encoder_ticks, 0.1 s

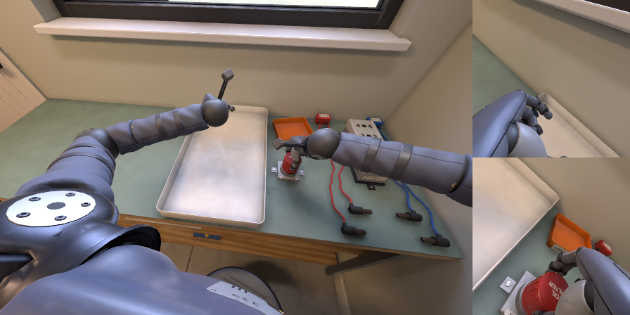R joints 88 19 -105 97 50 -58 71, 557 27 75, 0 -1 -100, 92 38 -1, 49, tips 17 14 125, 24 77 125, 6 79 125, -10 40 59, -21 40 53. L joints 49 54 -55 114 9 -90 144, 619 329 175, 77 -13 -62, -17 -98 0, 39, tips 15 -10 124, 15 -84 125, 6 -43 74, -10 -40 67, -22 -39 60. Torso joints 710. Base. Head 26 51. Camera 119 34 575, 56 28 -78, 44 -90 0
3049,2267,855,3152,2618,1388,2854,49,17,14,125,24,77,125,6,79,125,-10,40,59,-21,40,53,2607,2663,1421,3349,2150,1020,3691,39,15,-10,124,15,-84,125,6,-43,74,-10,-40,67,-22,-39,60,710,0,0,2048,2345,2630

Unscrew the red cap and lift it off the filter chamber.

3063,2302,833,3116,2765,1563,2528,34,16,48,116,22,61,122,6,61,120,-10,41,57,-21,40,53,2600,2662,1418,3347,2143,1024,3697,39,15,-9,124,16,-85,125,6,-43,74,-10,-40,67,-21,-39,60,716,0,0,2048,2345,2630
